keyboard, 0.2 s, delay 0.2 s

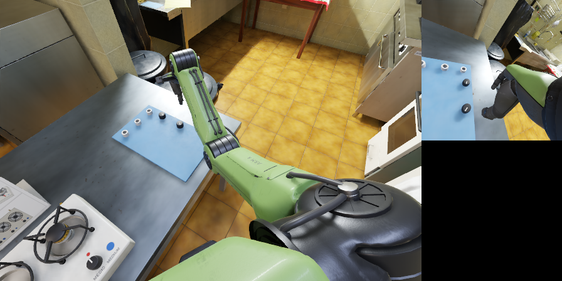R -133 491 568, 1 100 -2, -42 2 91, 34, tips 15 13 124, 15 80 125, 7 44 74, -10 40 66. Base. Head -26 54. Camera 672, 0 81 58, 100 0 0

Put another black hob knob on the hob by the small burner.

> a8 f20 s4 i1 q1 x6 thumb 0 5 0 index 0 -5 0 middle 0 0 -1
